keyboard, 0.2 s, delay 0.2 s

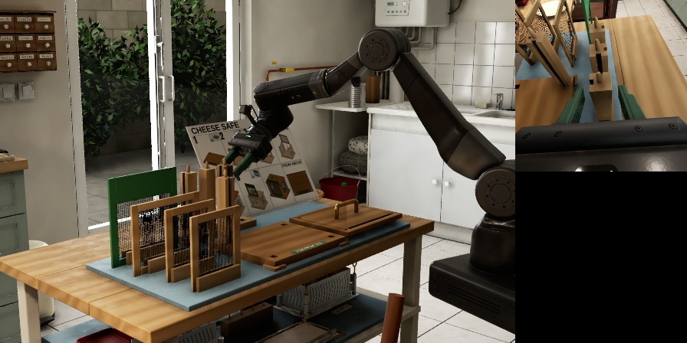R -75 361 1764, -57 57 -59, -72 0 69, 50. Base. Camera 535, 0 20 98, 100 0 0

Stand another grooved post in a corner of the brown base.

> a6 f6 s6
